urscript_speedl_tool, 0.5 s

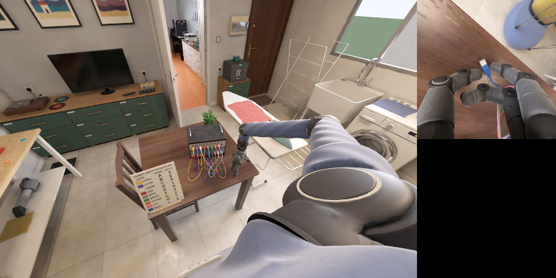R 204 969 646, -13 94 -30, -56 -32 -76, 0, tips 0 -20 168, 15 17 178, -15 -25 119. Base. Camera 1738, 0 69 72, 100 0 0

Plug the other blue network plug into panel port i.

speedl(in_tool([0.000, -0.002, 0.004, 0.00, 0.00, 0.00]), a=5)
rq_move(255)
set_thumb([0.000, 0.000, -0.003])
set_index([0.000, 0.000, 0.000])
set_middle([0.000, 0.000, 0.000])
set_base([0.000, 0.000, 0.000])
